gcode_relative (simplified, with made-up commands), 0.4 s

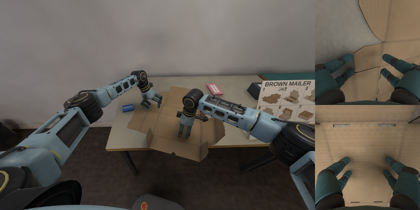R 492 -36 17, -1 0 -100, -100 1 1, 77, tips 19 -47 131, 19 47 131, -19 47 131, -19 -47 131. L 612 168 19, 0 -37 -93, -1 -93 37, 59, tips 19 38 120, 19 -38 120, -19 -38 120, -19 38 120. Base. Camera 133 21 552, 67 18 -72, 25 -97 0

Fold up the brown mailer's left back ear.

T1 G91 G1 X0.0 Y0.1 Z-0.7 A-0.1 B-0.2 C0.1 S77.9
T2 G91 G1 X-0.5 Y-1.9 Z-0.3 A0.0 B0.0 C0.0 S59.8
